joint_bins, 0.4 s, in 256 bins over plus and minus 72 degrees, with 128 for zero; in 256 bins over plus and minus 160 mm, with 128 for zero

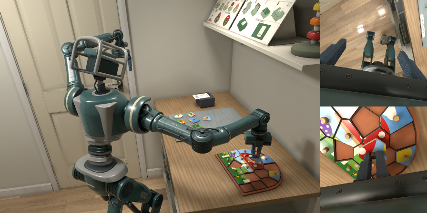R joints 119 102 -110 70 -99 96 -52, 253 -711 80, -1 0 -100, 34 -94 0, 11. L joints 153 31 -120 90 -39 99 -131, 386 158 388, 0 0 -100, 0 -100 0, 110. Torso joints 358. Base. Camera -760 -851 834, 75 49 -44, 52 -85 -7

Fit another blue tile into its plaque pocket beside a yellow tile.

125 128 128 112 130 123 114 1 128 128 128 128 128 128 128 255 128 128 128 128
